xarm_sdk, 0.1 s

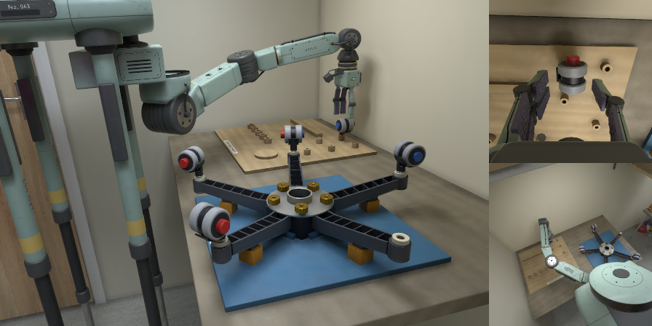R 842 164 122, 0 2 -100, 2 -100 -2, 63. Base. Camera 197 -978 419, 21 91 -35, 97 -25 -6
arm.set_servo_cartesian([842.5, 163.7, 122.4, -179.0, -0.2, 1.0])
arm.set_gripper_position(447)
base.move(0.0, 0.0, 0.0)

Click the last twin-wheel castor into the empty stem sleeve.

arm.set_servo_cartesian([842.4, 162.6, 120.4, -178.6, -0.3, 1.0])
base.move(0.0, 0.1, 0.0)
